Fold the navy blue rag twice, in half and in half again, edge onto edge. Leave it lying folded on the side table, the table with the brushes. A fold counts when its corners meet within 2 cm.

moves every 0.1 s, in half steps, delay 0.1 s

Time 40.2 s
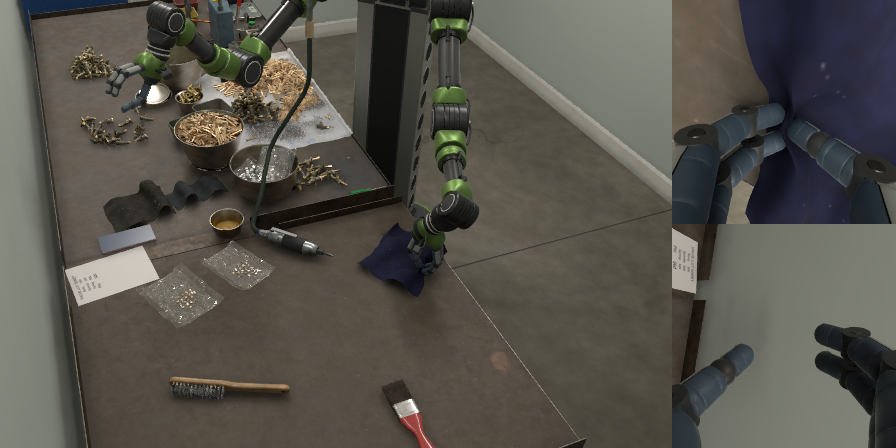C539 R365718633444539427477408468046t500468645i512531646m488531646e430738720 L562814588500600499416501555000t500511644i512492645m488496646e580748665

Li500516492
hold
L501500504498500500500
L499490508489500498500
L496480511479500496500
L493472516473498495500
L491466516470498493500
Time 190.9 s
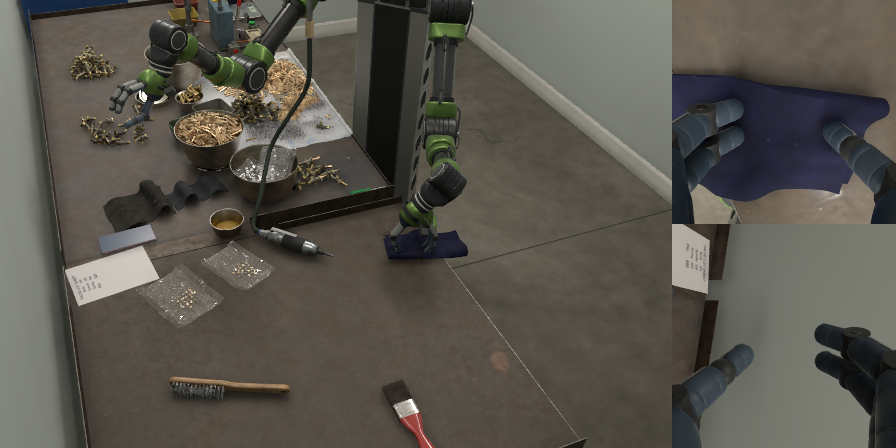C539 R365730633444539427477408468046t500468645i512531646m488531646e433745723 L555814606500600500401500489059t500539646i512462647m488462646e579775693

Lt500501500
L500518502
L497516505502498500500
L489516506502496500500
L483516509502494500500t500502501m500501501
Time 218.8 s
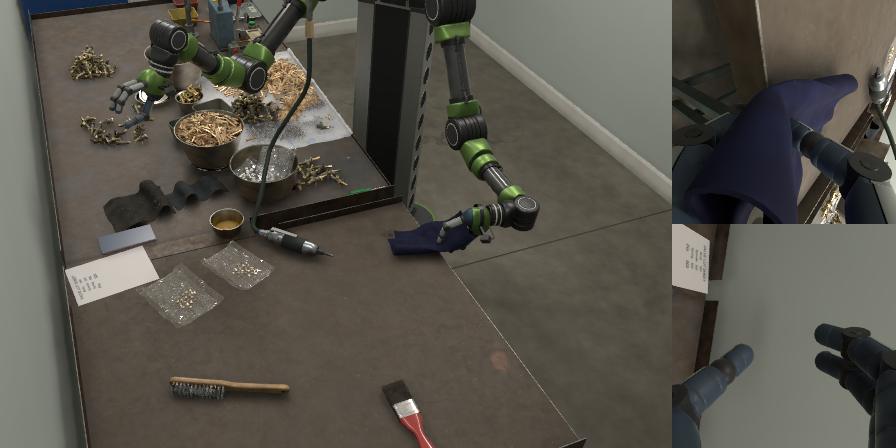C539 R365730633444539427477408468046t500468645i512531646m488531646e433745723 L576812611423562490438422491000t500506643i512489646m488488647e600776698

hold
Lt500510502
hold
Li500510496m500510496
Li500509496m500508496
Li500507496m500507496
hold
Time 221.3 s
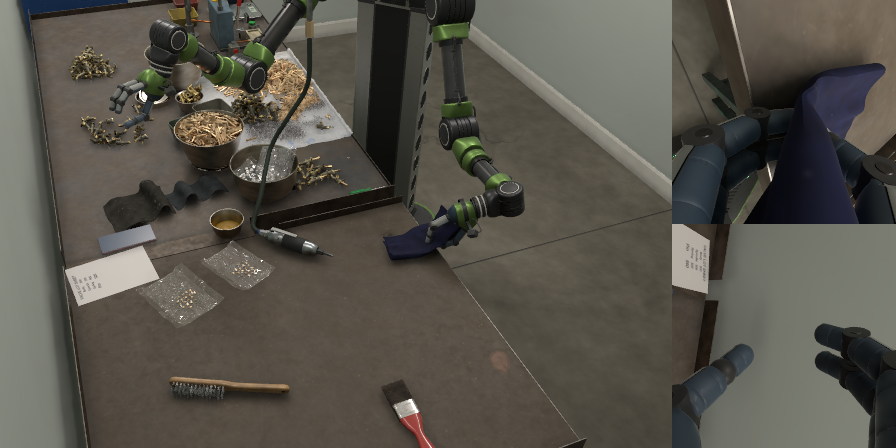C539 R365730633444539427477408468046t500468645i512531646m488531646e433745723 L571812610443582492419442489000t500519646i512502638m488502638e595778700

L486498498506500462500
L488498500504500463500
L490500500504500465500
L490502502504500465500
L492500499506500464500
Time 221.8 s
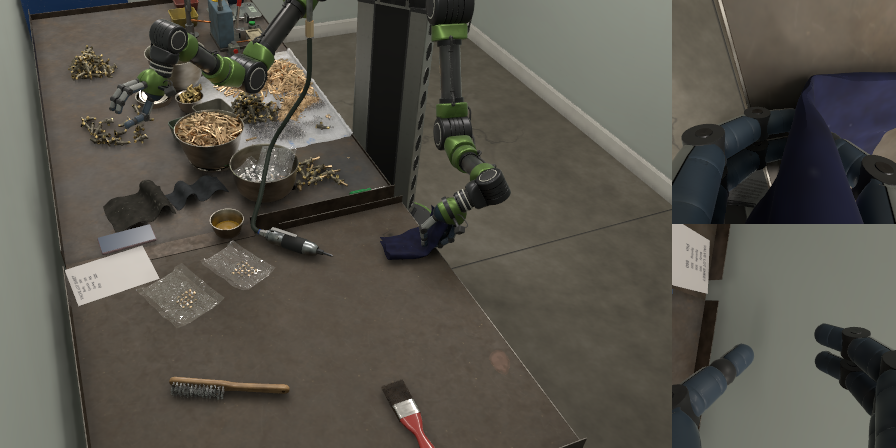C539 R365730633444539427477408468046t500468645i512531646m488531646e433745723 L569812610468595495406467487000t500519646i512502638m488502638e590778700

L492500499506500462500
L492498499506500462500
L492496501504500463500
L492496501504500465500
L492496501504500467500
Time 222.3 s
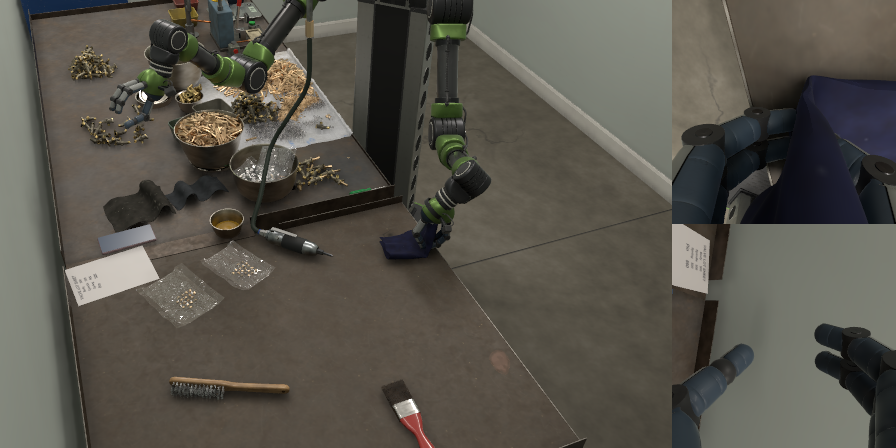C539 R365730633444539427477408468046t500468645i512531646m488531646e433745723 L568813610495600499401495486000t500519646i512502638m488502638e585777697

L494496501504500475500
hold
hold
hold
hold
hold
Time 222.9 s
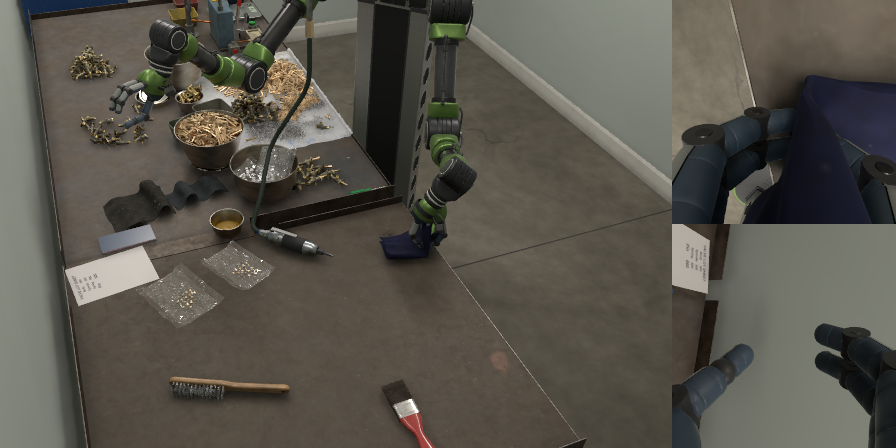C539 R365730633444539427477408468046t500468645i512531646m488531646e433745723 L567812610509600501401509486000t500519646i512502638m488502638e582776695

L500500502
L500502502
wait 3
L498498502502498489500
L494496501504498477500
L490494500504498467500
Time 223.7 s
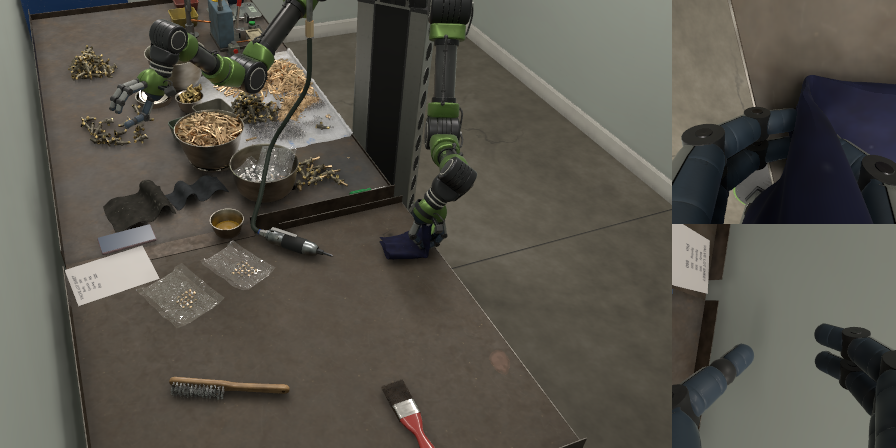C539 R365730633444539427477408468046t500468645i512531646m488531646e433745723 L567813610510599501401510486000t500519646i512502638m488502638e581776695

L488494500506498464500
L488494500506496462500
L488494500506496462500
L486496500506496462500
L486496500506496462500
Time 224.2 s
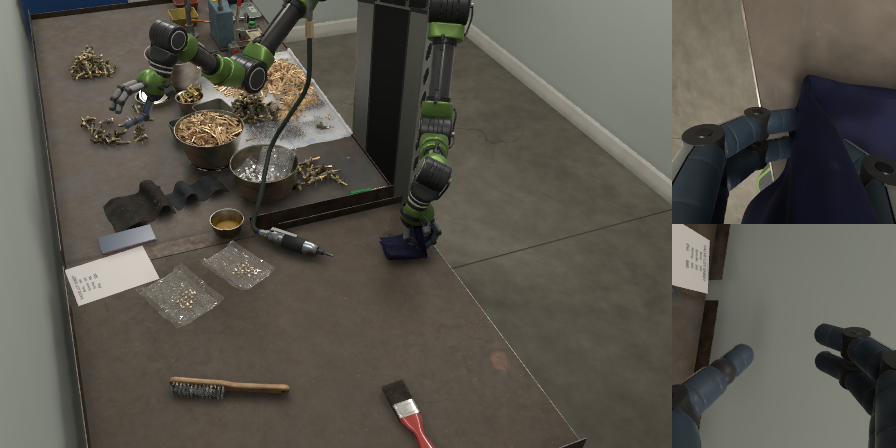C539 R365730633444539427477408468046t500468645i512531646m488531646e433745723 L565812609536593506408536485000t500519646i512502638m488502638e575774692

L486496500506496462500
L488496500508498462500
L487496498508498462500
L487498498508498464500
L487498498506498464500
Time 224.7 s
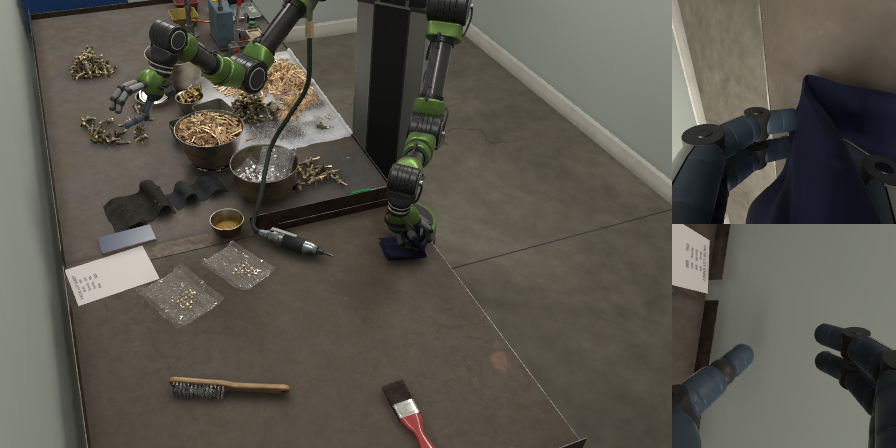C539 R365730633444539427477408468046t500468645i512531646m488531646e433745723 L563811609560579512423562485000t500519646i512502638m488502638e567769687

L490498500505498469500
L492498501502498477500
hold
hold
hold
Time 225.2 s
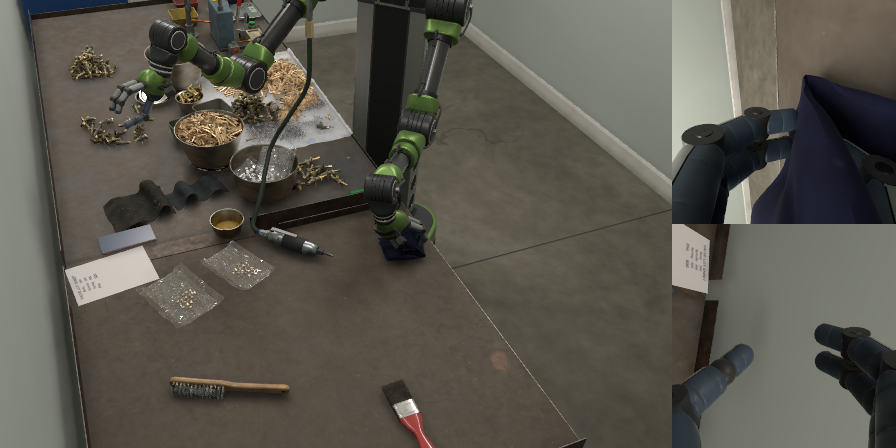C539 R365730633444539427477408468046t500468645i512531646m488531646e433745723 L561810609575564516437577487000t500518646i512502638m488502638e560765684

L502498502497498509500
L502498502497496517500
L502496500494494523500
L502496500494494525500
L502494500494492525500
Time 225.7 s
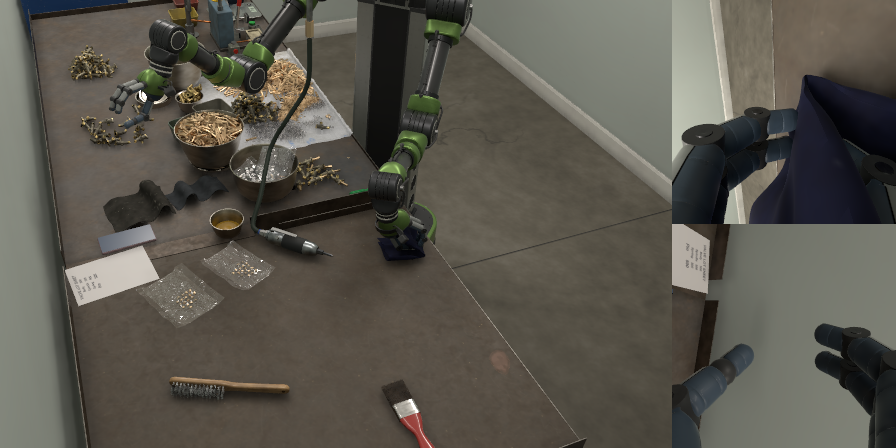C539 R365730633444539427477408468046t500468645i512531646m488531646e433745723 L561810609570570516432572484000t500519646i512502638m488502638e562766684

L502494500494492525500
L502494502492492526500
L500496502492494526500
L502496502494494525500
L502496500494494523500
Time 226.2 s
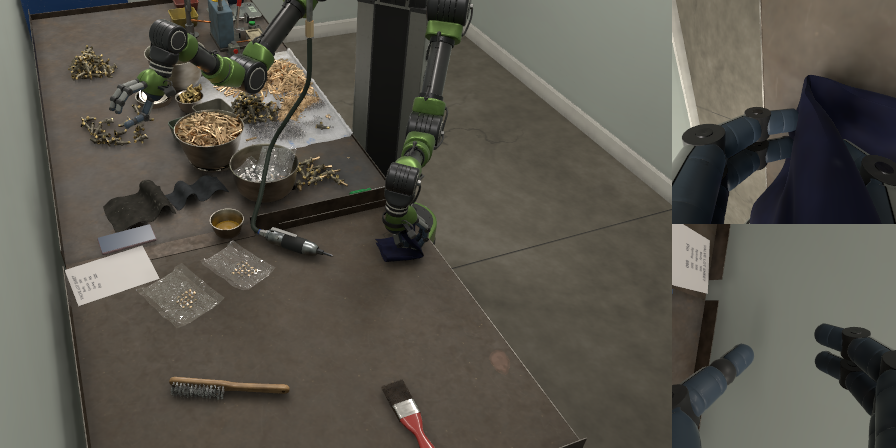C539 R365730633444539427477408468046t500468645i512531646m488531646e433745723 L560809608554583515421556476000t500519646i512503638m488502638e567769686

hold
L500498502
hold
L500498502
hold
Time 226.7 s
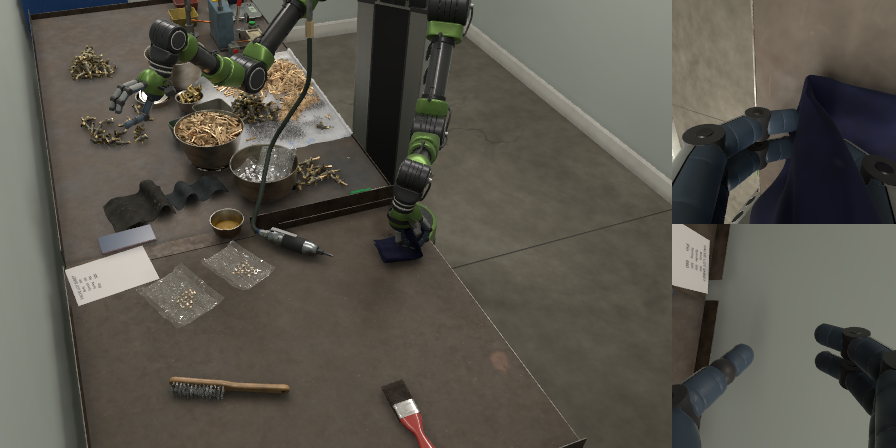C539 R365730633444539427477408468046t500468645i512531646m488531646e433745723 L560809608545588515416547473000t500519646i512503638m488502638e570770688

hold
Lt500508499i500500501m500500501
hold
Lt500509500
Lt500510500
Lt500509500
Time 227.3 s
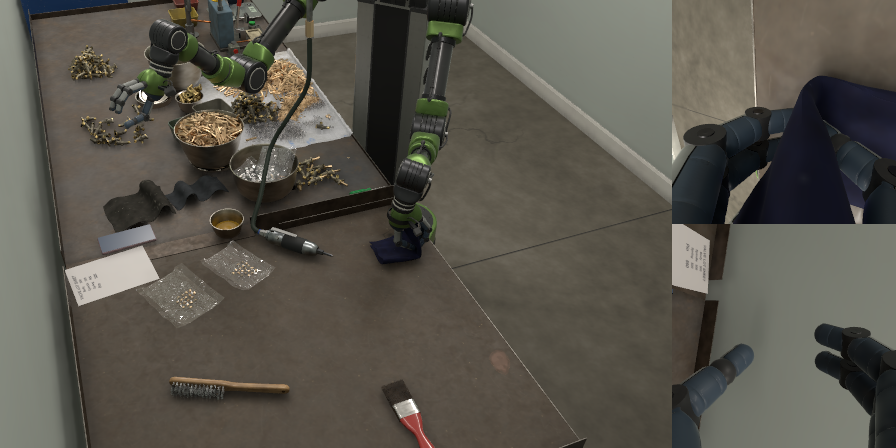C539 R365730633444539427477408468046t500468645i512531646m488531646e433745723 L560809608545588515416547473008t500528646i512503639m488502639e570770688

hold
hold
hold
hold
L500494502498498511500
L500492502493496519500
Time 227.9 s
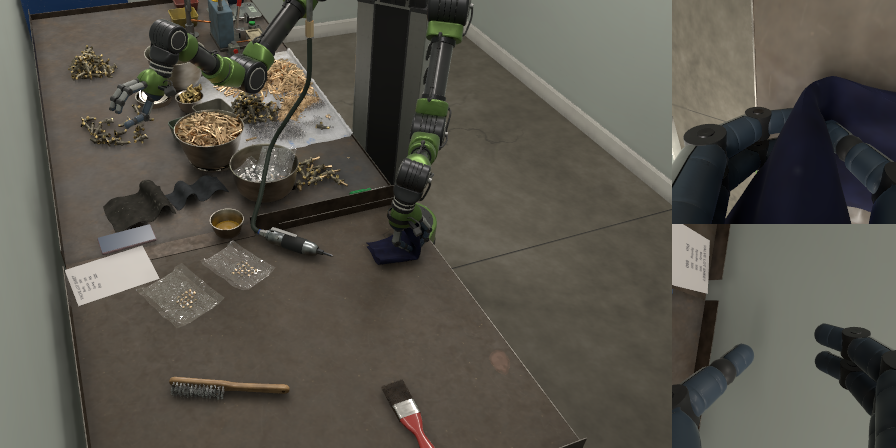C539 R365730633444539427477408468046t500468645i512531646m488531646e433745723 L560809608544588515416547473016t500535645i512503639m488502639e570770688

L501488504490494526500
L501488506489494528500
L501486504489494528500
L501486504489494528500
L499486504489494528500
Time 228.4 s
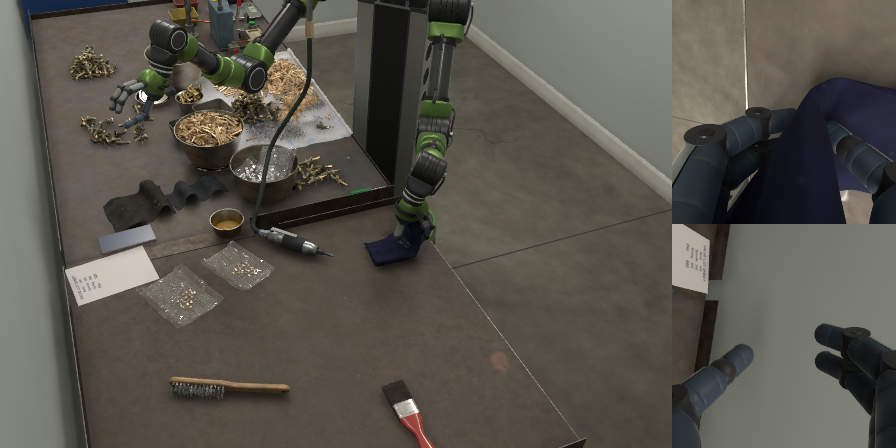C539 R365730633444539427477408468046t500468645i512531646m488531646e433745723 L560807609526596509410527467016t500535645i512503639m488502639e574773691

L501486504489494530500
L501490504492494524500
hold
hold
L500498500498500502500
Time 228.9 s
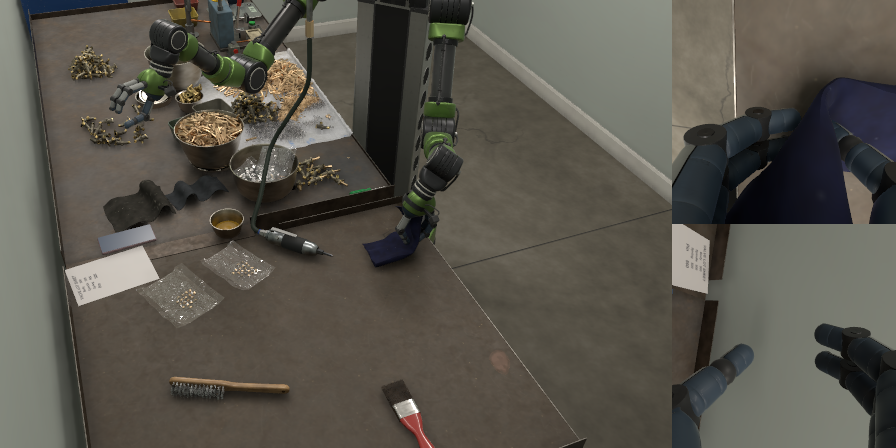C539 R365730633444539427477408468046t500468645i512531646m488531646e433745723 L559805609509600504408510462016t500535645i512503639m488502639e578776695

hold
hold
hold
Lt500490500
Lt500494502
Lt500494502
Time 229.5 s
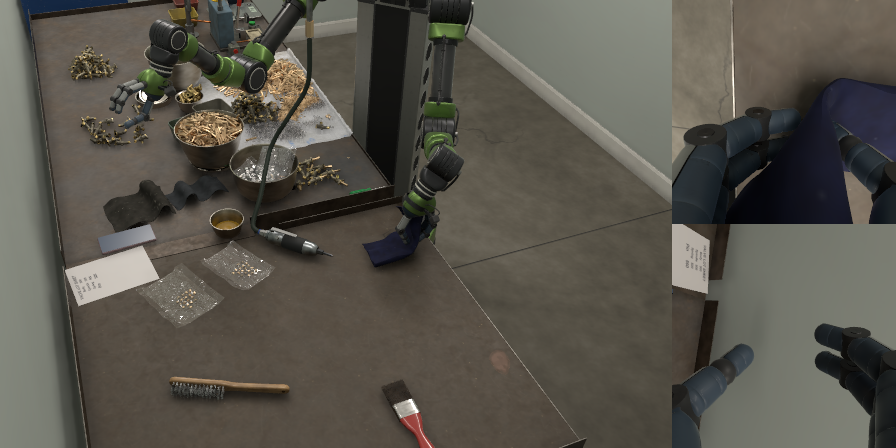C539 R365730633444539427477408468046t500468645i512531646m488531646e433745723 L559805609508600503408509462014t500533646i512503639m488502639e578776695

Lt500493501
Lt500491500
Lt500490499
Lt500490499
Lt500490498
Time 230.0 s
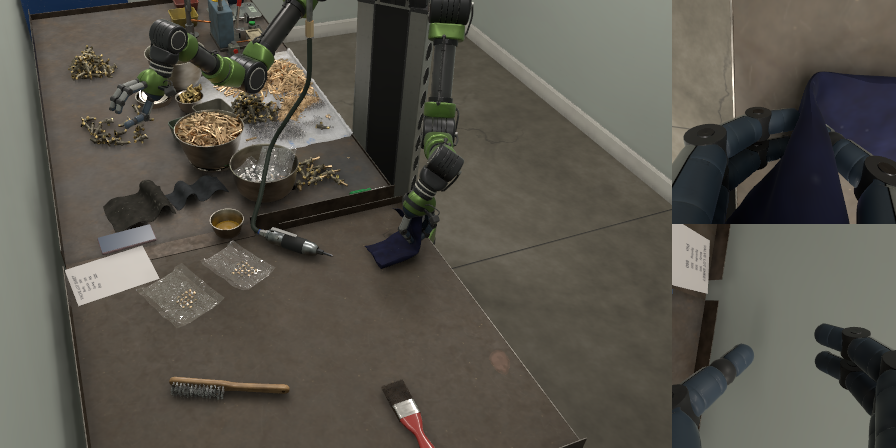C539 R365730633444539427477408468046t500468645i512531646m488531646e433745723 L559805609508600503408509462002t500521647i512503639m488502639e578776695

hold
hold
hold
hold
hold
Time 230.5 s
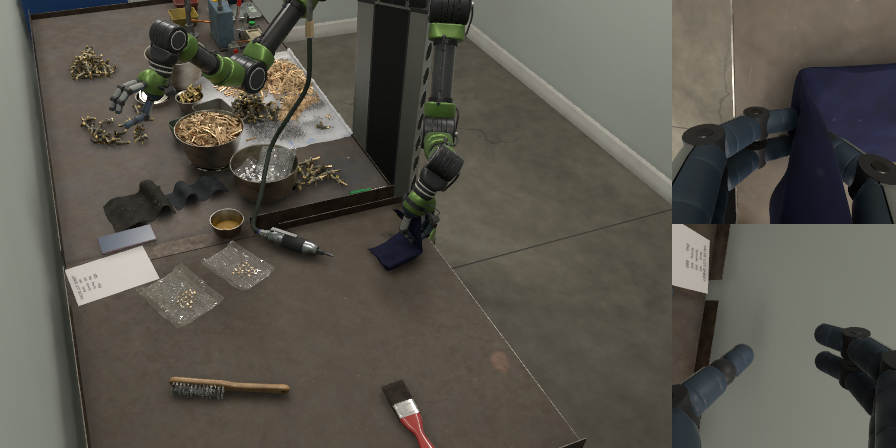C539 R365730633444539427477408468046t500468645i512531646m488531646e433745723 L559805609508600503408509462000t500518647i512501639m488501640e578776695

hold
hold
L497496496509496494500
L494494491517492491500
L491492485524490488500
L489494486526490485500
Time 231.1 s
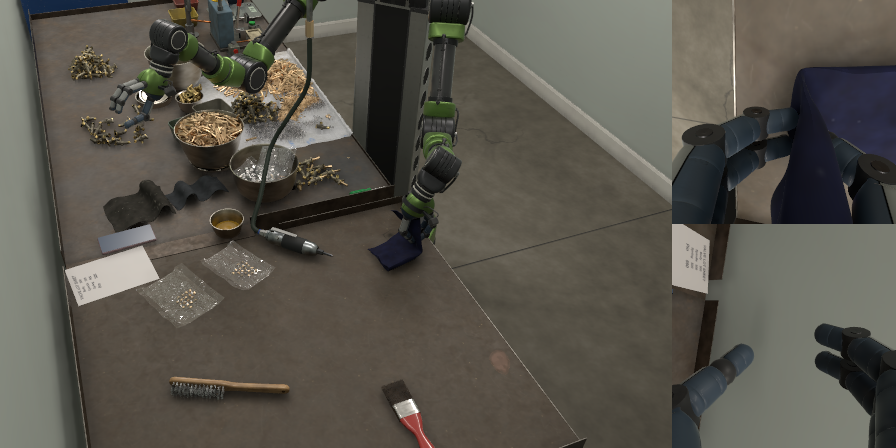C539 R365730633444539427477408468046t500468645i512531646m488531646e433745723 L558805608511599510409514460000t500518647i512501639m488501640e577774692

L487496486523492480500
L486498488520492476500
L484502489516494473500
L482504489515496471500
L482508491513496471500
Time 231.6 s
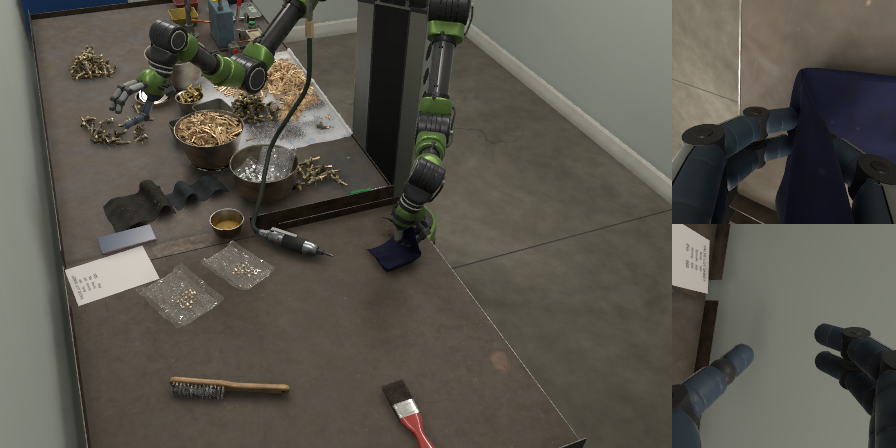C539 R365730633444539427477408468046t500468645i512531646m488531646e433745723 L556805605526593527416536459000t500517647i512501639m488501640e572766681

L482508491513496469500t500493499
L483510493509496470500
L485510495507498468500
L485512496507498468500
L487512496507498468500
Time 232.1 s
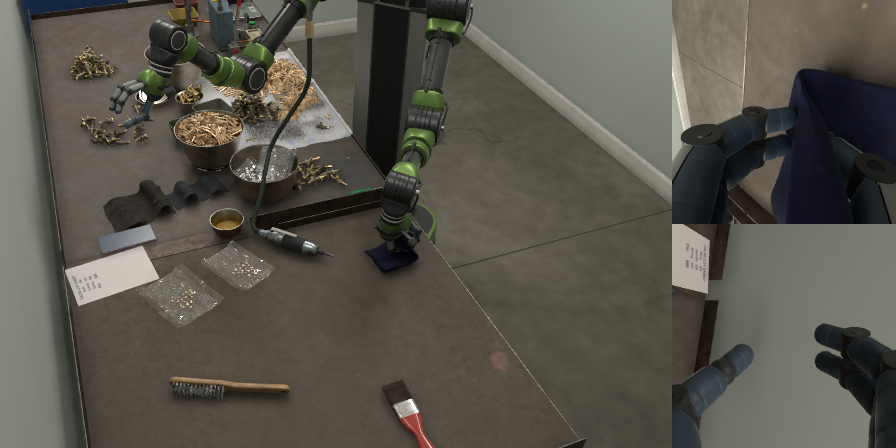C539 R365730633444539427477408468046t500468645i512531646m488531646e433745723 L552807603546581536429558461000t500516648i512500640m488500641e564756674

L487512496507498468500t500495498
L489510496505500471500
L494506499503500481500
hold
L501498504500500498500
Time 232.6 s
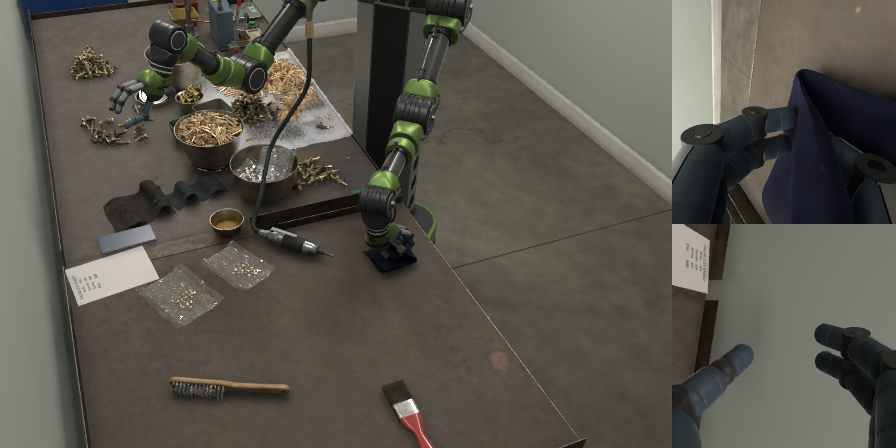C539 R365730633444539427477408468046t500468645i512531646m488531646e433745723 L550809602561568540443573463000t500516647i512500640m488500641e555743667

hold
hold
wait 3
L503498506
L505496505
hold
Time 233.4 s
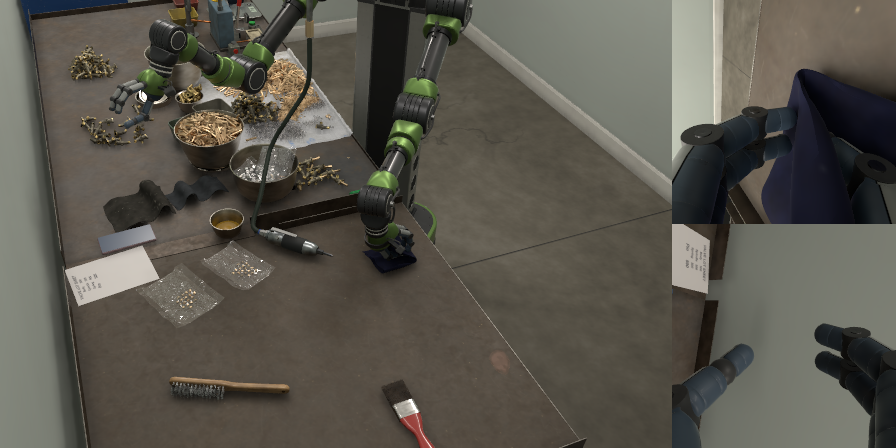C539 R365730633444539427477408468046t500468645i512531646m488531646e433745723 L550809602561568540443573463000t500516647i512500640m488500641e555743667

hold
hold
L501498506493500497500
L501498506488500492500
L499500508484500489500
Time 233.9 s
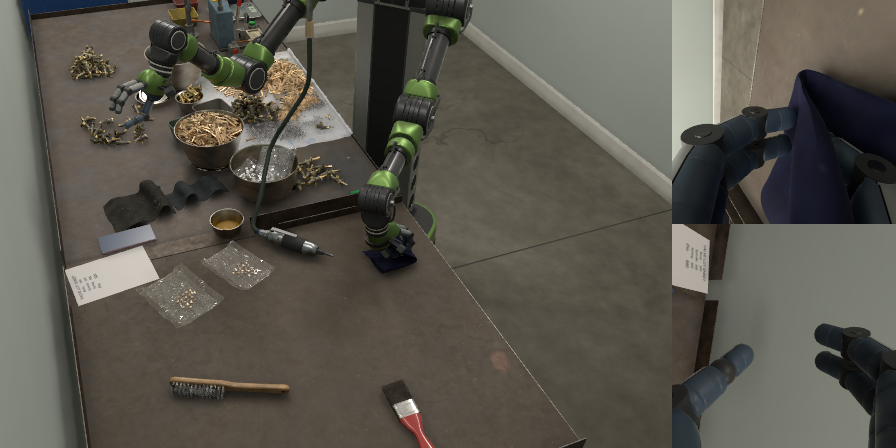C539 R365730633444539427477408468046t500468645i512531646m488531646e433745723 L550809602562568539444573462000t500516647i512500640m488500641e555744667

L499500506482500489500
L499500506482500489500
L501500506481500487500
L501500506481500487500
L501500506481500487500
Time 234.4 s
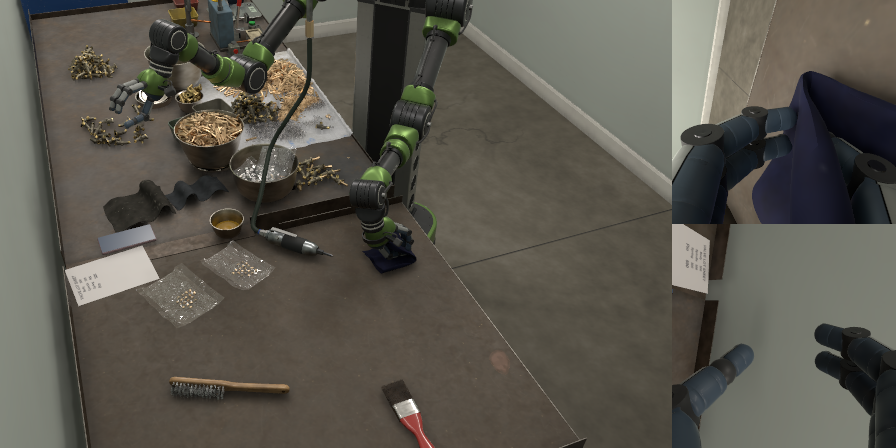C539 R365730633444539427477408468046t500468645i512531646m488531646e433745723 L550809603568567530450572452000t500516647i512500640m488500641e554753674

L498498500484494491500
L497500496488488492500
L495500493493482495500
L494500491495480497500
L496500490498478498500
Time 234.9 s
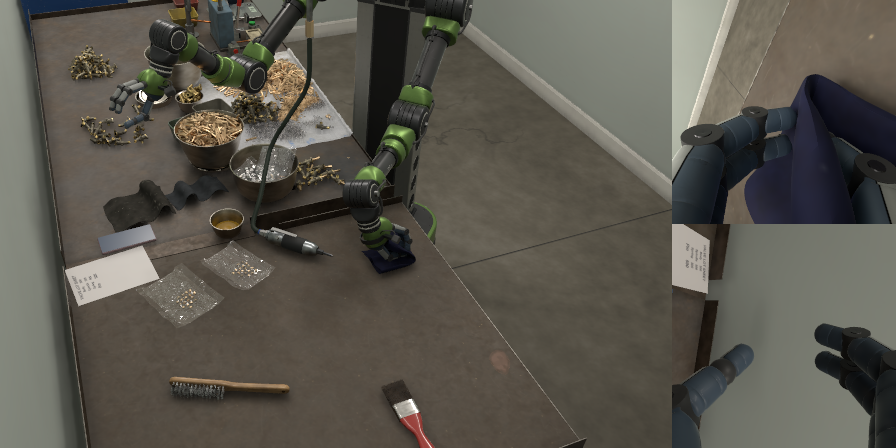C539 R365730633444539427477408468046t500468645i512531646m488531646e433745723 L549810602570565529459570442000t500516647i512500640m488500641e553754676

L497498492498480498500
L499498496498486498500
hold
hold
hold
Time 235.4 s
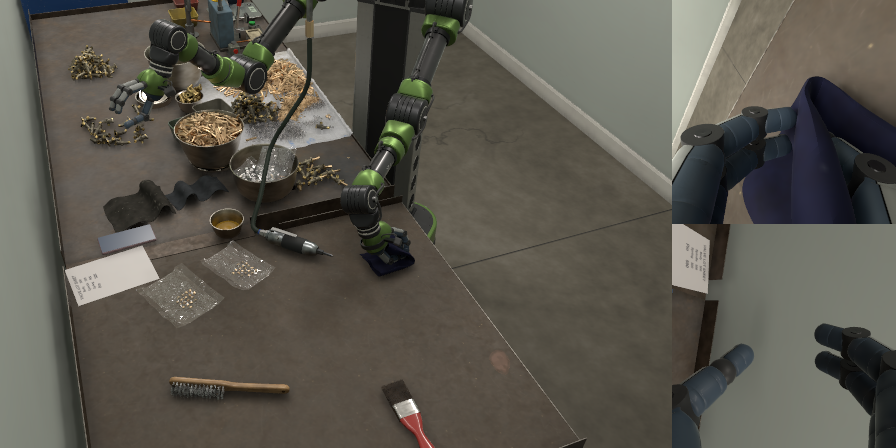C539 R365730633444539427477408468046t500468645i512531646m488531646e433745723 L548810600568564536467570436000t500516647i512500640m488500641e551745670

L499498506500510502500
L495498507500520502500
L492498510500530502500
L490496510500534502500
L490498512500536502500
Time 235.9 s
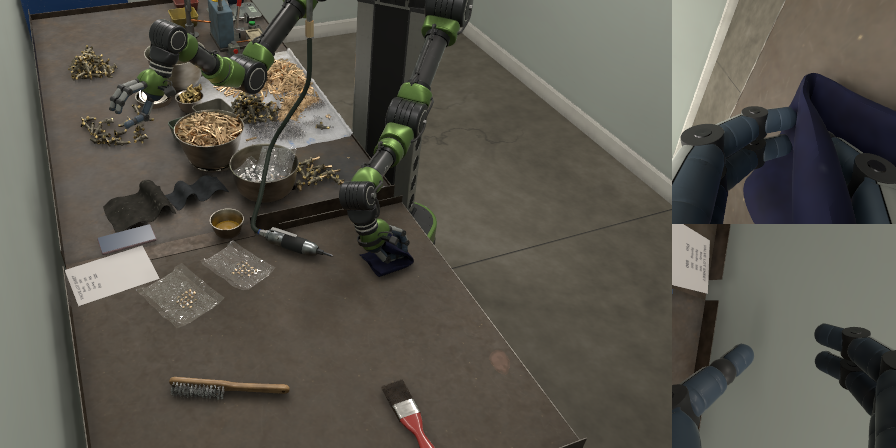C539 R365730633444539427477408468046t500468645i512531646m488531646e433745723 L547810601571565527459569441000t500516647i512500640m488500641e551750674

L490498510500536502500
L490498510500536500500
L489498508500536502500
L490498510500536502500
L490498510500536502500
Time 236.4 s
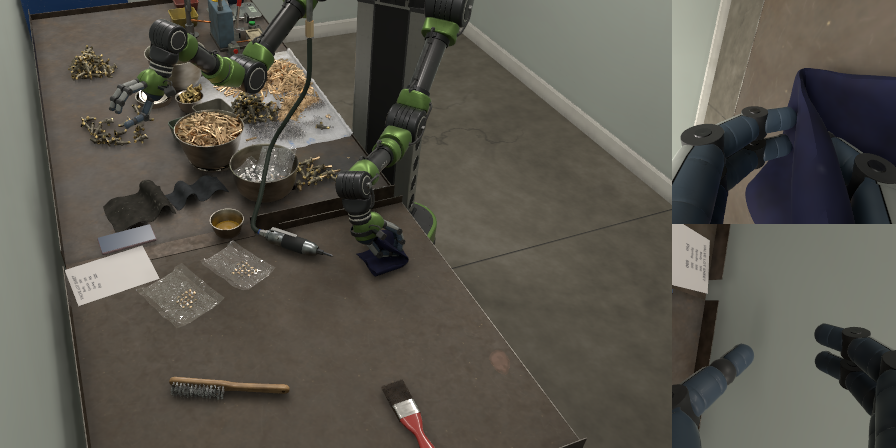C539 R365730633444539427477408468046t500468645i512531646m488531646e433745723 L544809602574566507443569455000t500516647i512500640m488500640e552761683

L490500512500536500500
L490500512500536500500
L490500514500536500500
L490498514500538502500
L488498514502538502500
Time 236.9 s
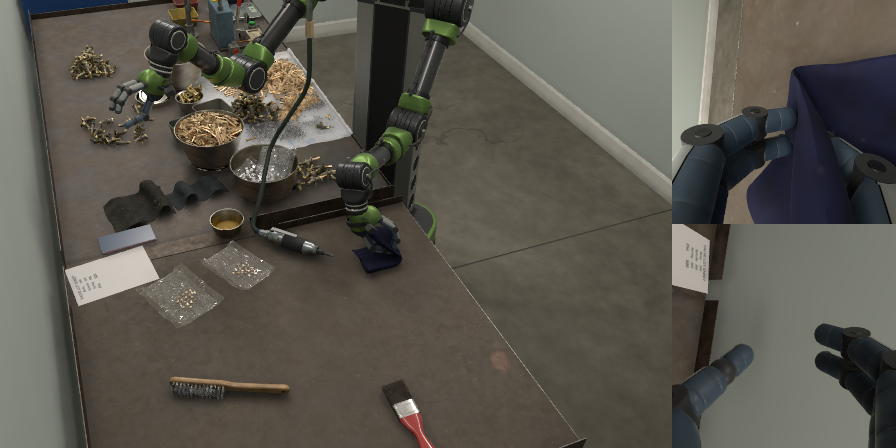C539 R365730633444539427477408468046t500468645i512531646m488531646e433745723 L542810604573567486432568473000t500516647i512500640m488500640e554769691

L488498514502536500500
L490500514502536500500
L490500514500536500500
L491500516500536502500
L491500516500536502500
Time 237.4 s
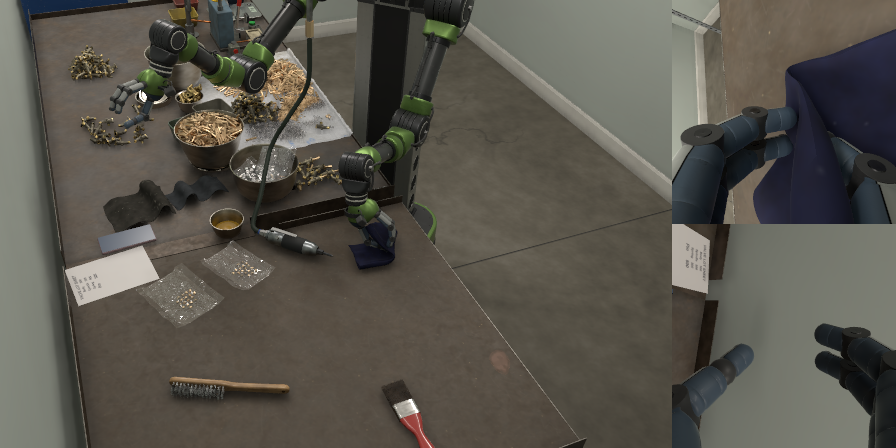C539 R365730633444539427477408468046t500468645i512531646m488531646e433745723 L539809606566567467427568494000t500516647i512500640m488500640e557775699

L490498514500536500500
L490498514502536500500
L490498514502536500500
L491498516502536500500
L491500518500536500500
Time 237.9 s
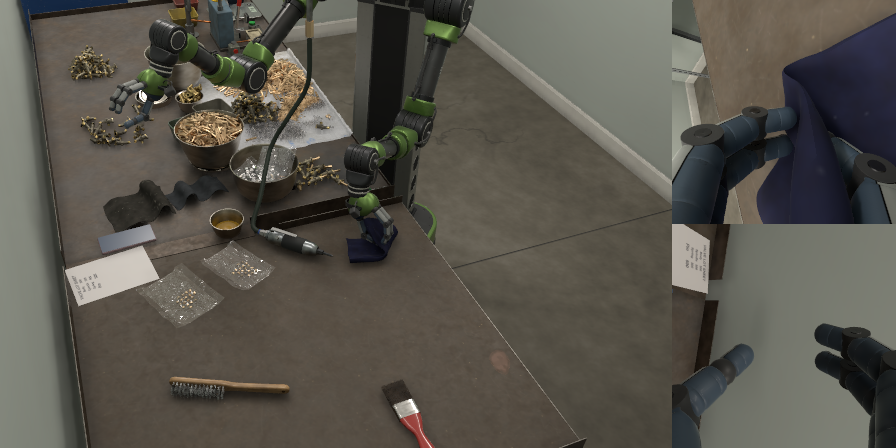C539 R365730633444539427477408468046t500468645i512531646m488531646e433745723 L536809609554568450428568515000t500516647i512500640m488500640e561779706

L491500518500536500500
L493500517502538500500
L493500517502536500500
L493498517502536502500
L491500518502536502500
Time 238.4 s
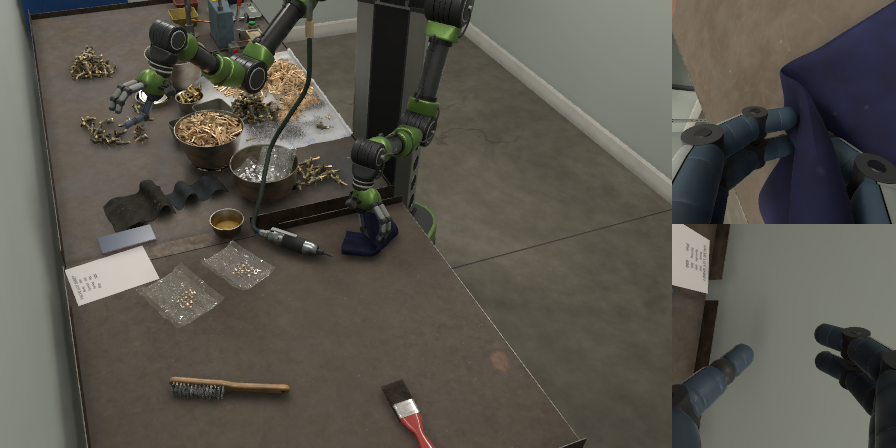C539 R365730633444539427477408468046t500468645i512531646m488531646e433745723 L533809612538568438435568535000t500516647i512500640m488500640e565782712

L491498518502536500500
L491500520502536500500
L490498526502536500500
L487498533502534502500
L485498539502528502500
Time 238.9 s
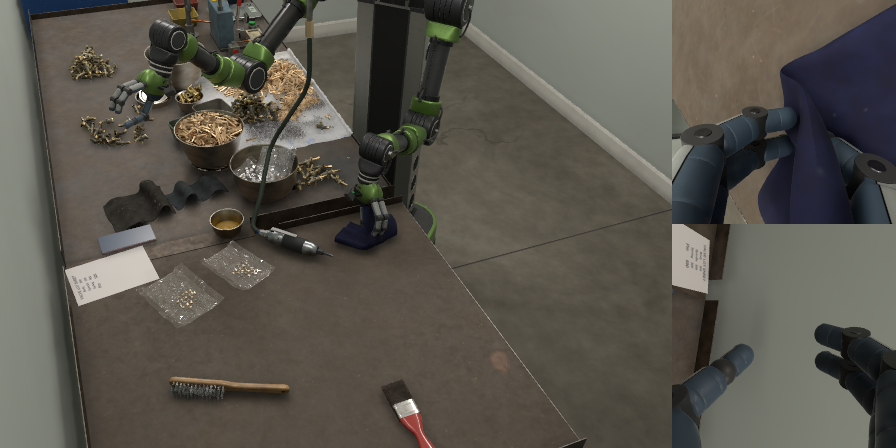C539 R365730633444539427477408468046t500468645i512531646m488531646e433745723 L531809616519569431447567552000t500516647i512500640m488500640e568785718

L485500541502522502500
L489500530
hold
L499500504500502500500
hold
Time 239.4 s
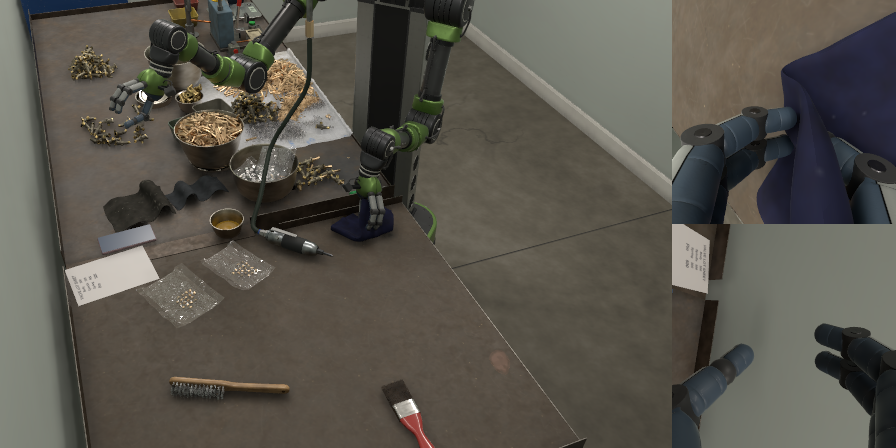C539 R365730633444539427477408469046t500468645i512531646m488531646e433745723 L528809622510570430454566559000t500516647i512500640m488501640e571786722

hold
L502498502
L498498498500498500500
L489498494500496500500
L478498490500492500500
L474500488500490500500
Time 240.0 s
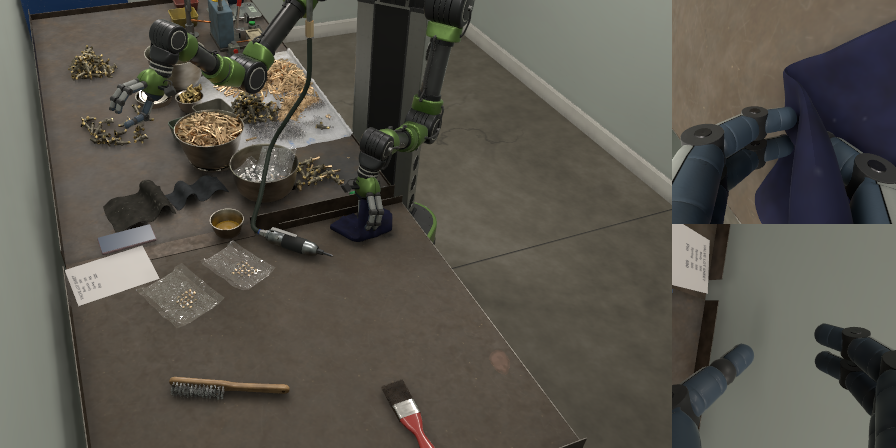C539 R365730633444539427477408469046t500468645i512531646m488531646e433745723 L526810622511570430453566559000t500516647i512500640m488501640e570786722

L472500489500490500500
L470500491500488500500
L469498495500486500500
L469498497500486500500
L470498501500486500500
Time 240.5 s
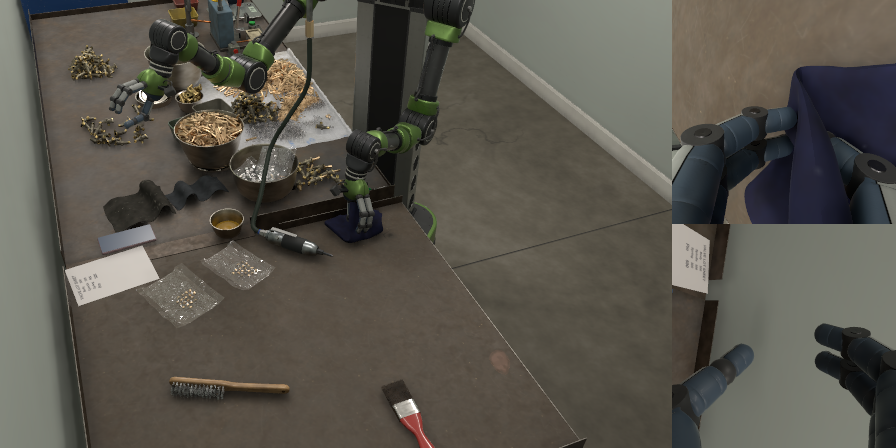C539 R365730633444539427477408468046t500468645i512531646m488531646e433745723 L520810620518570431448566554000t500516647i512500640m488500640e566784718

L470498505500486500500
L477498508500488500500
L487498506
hold
hold
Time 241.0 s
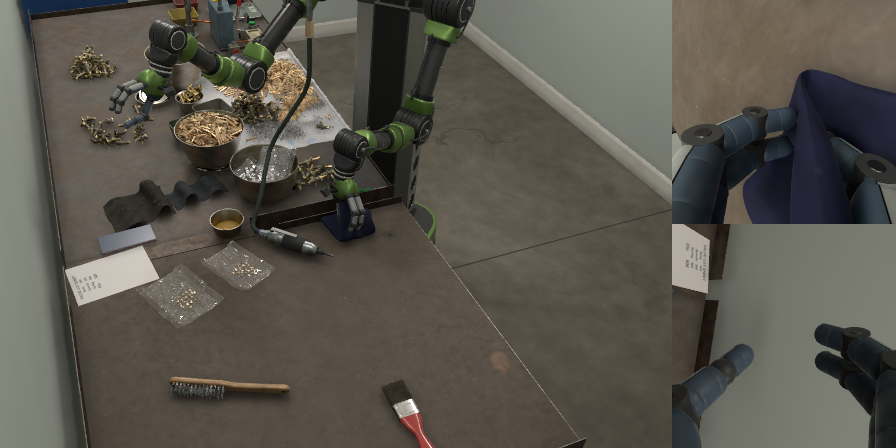C539 R365730633444539427476408468046t500468645i512531646m488531646e433745723 L515810620524570433444566550000t500516647i512500640m488500640e561783715

hold
hold
hold
L502500498
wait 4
L495500507500498502500
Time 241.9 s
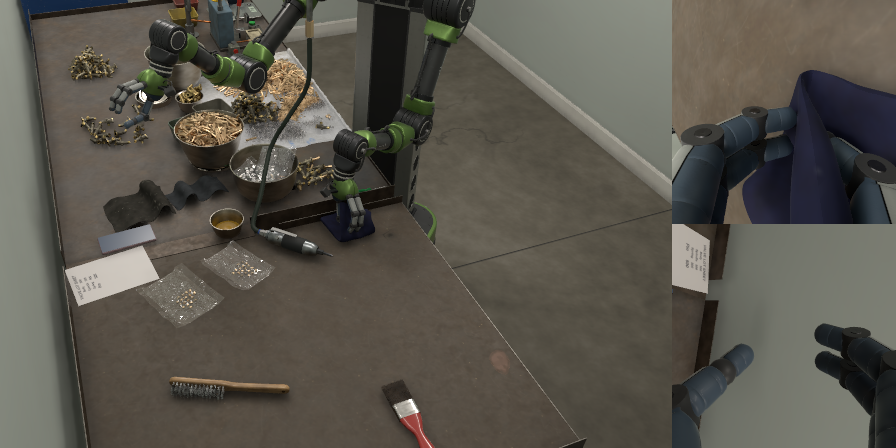C539 R365730633444539427477408468046t500468645i512531646m488531646e433745723 L515810620524571433444566550000t500516647i512500640m488500640e561783715

L488500510502496502500
L482498513503496504500
L480498516502496502500
L483498517502494502500
L487498520502492502500
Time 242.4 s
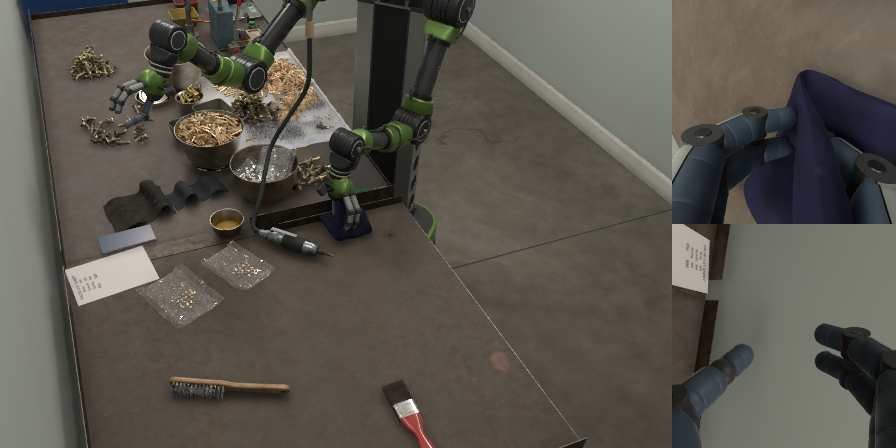C539 R365730633444539427477408468046t500468645i512531646m488531646e433745723 L511810622525572435442565549000t500516647i512500640m488500640e560782715

L490498522503492504500
L494498521503492504500
L496498515
hold
hold
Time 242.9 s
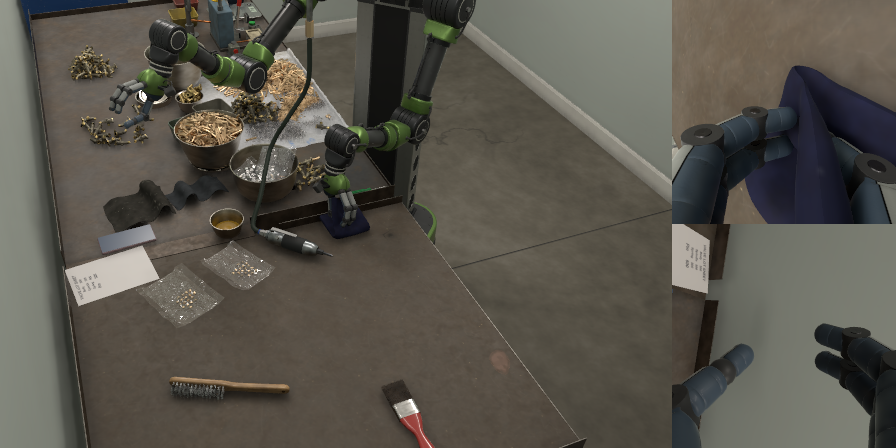C539 R365730633444539427477408468046t500468645i512531646m488531646e433745723 L509810626527573437438563547000t500516647i512500640m488500640e559782716

hold
Lt500505498
hold
Lt500506498
Lt500506499
Lt500505500
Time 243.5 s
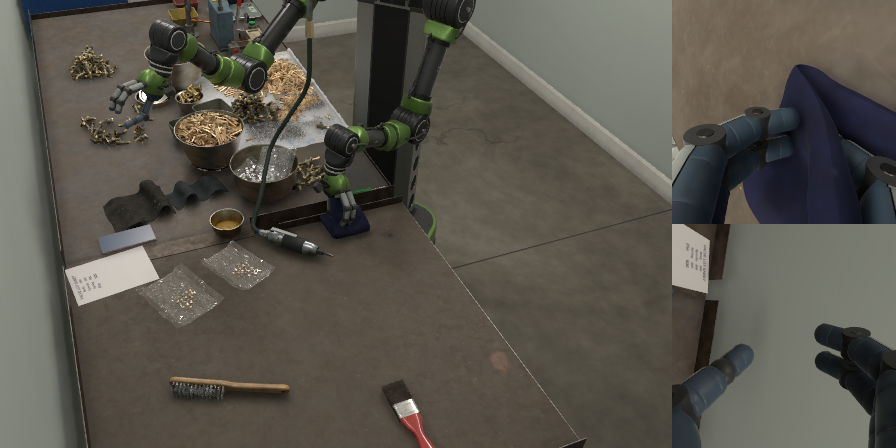C539 R365730633444539427476408468046t500468645i512531646m488531646e433745723 L509810626527573438438563547003t500522645i512502639m488502640e559782716

hold
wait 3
L502498500509496503500
L502498500517492507500
L502496498524488510500
L502496498526486512500
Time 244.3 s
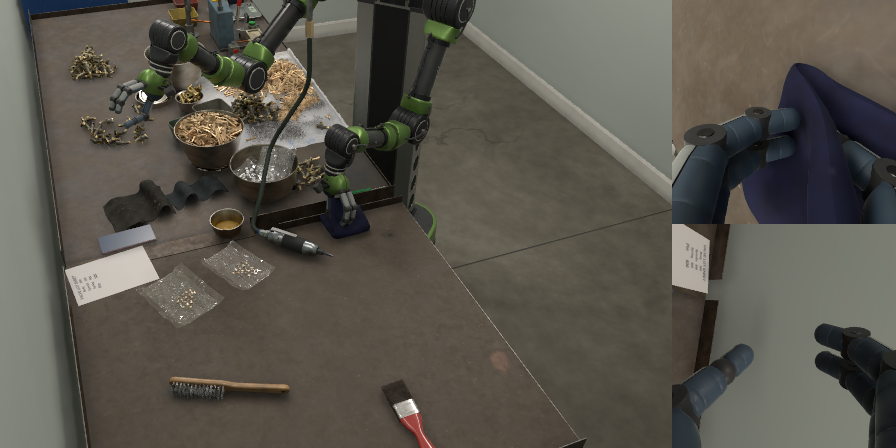C539 R365730633444539427477408469046t500468645i512531646m488531646e433745723 L509810626527576441436560549006t500526645i512502639m488502640e558782714

L502498500528486511500
L502498500528486511500
L502500500527488514500
L504500499525488516500
L504502499525488518500
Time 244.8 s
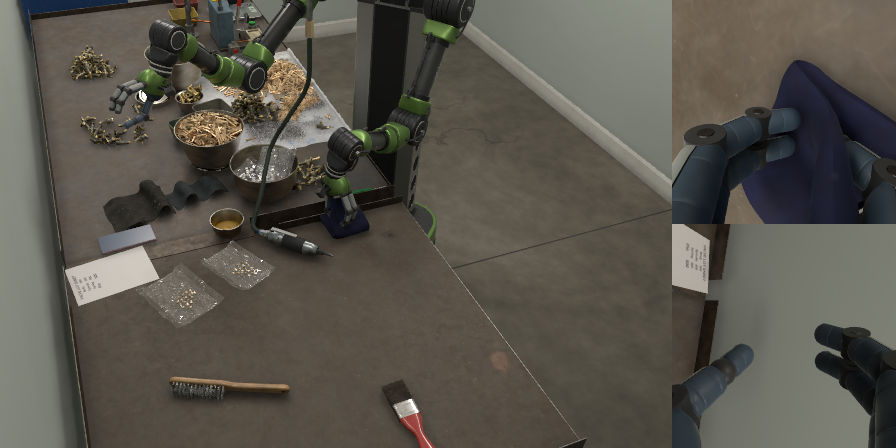C539 R365730633444539427477408468046t500468645i512531646m488531646e433745723 L509810626525589461427543552007t500526645i512503639m488502640e556778706

L504504501524490520500
L502504502524490520500
L502504500524490520500
L502504500524490520500
L504506499524492520500
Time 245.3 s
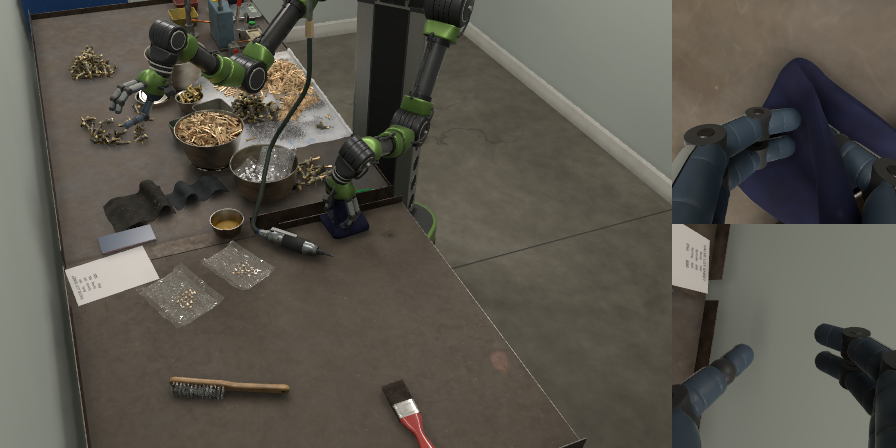C539 R365730633444539427477408468046t500468645i512531646m488531646e433745723 L509811626514597480418522552007t500526645i512503639m488502640e558776701

L504506499524494522500
L504506499524494522500
L504506499522496523500
L504508499521496525500
L504508499519498525500
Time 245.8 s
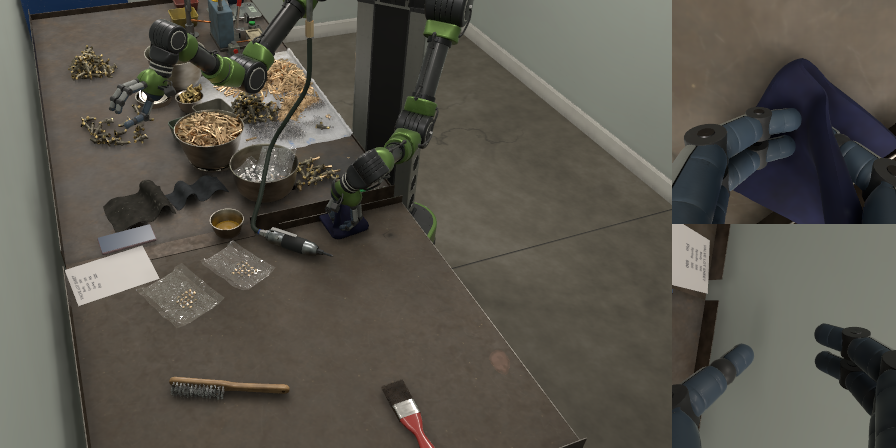C539 R365730633444539427477408468046t500468645i512531646m488531646e433745723 L509813627499600499413499550006t500526645i512503639m488502640e561774696

L504508501516498524500
L502506502509500517500
L502504502504500510500
hold
hold
